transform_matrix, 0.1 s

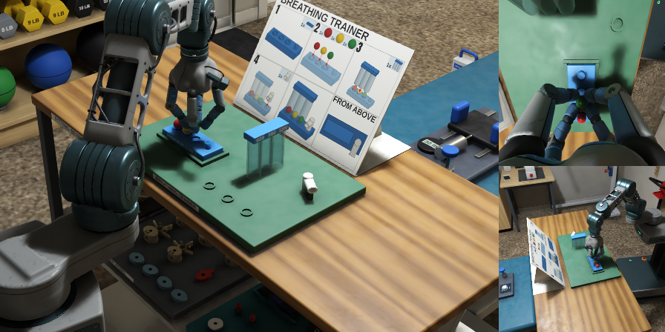R 565 330 93, 0 -1 -100, -80 60 0, 19, tips 0 -19 157, 19 0 157, 0 19 157, -19 0 157. Camera -203 -1054 1035, 46 69 -56, 84 -54 2
matrix: -0.597 -0.802 -0.003 0.565 -0.802 0.597 -0.008 0.330 0.008 -0.002 -1.000 0.093; gripper: 0.019; thumb: 0.000 -0.019 0.157; index: 0.019 0.000 0.157; middle: 0.000 0.019 0.157; ring: -0.019 0.000 0.157

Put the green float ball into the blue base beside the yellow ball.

matrix: -0.597 -0.802 0.004 0.566 -0.802 0.597 -0.001 0.331 -0.001 -0.004 -1.000 0.072; gripper: 0.004; thumb: 0.000 -0.016 0.156; index: 0.013 0.000 0.154; middle: 0.000 0.012 0.154; ring: -0.013 0.000 0.155
